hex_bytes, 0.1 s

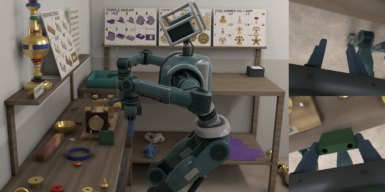R -114 580 2126, 1 100 0, 12 0 99, 70. L -51 559 1533, 0 100 0, 3 0 100, 40. Base. Camera 1420, 0 25 97, 100 -1 0

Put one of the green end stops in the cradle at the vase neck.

8027EF72980380287F754800800800800800800A33800800800
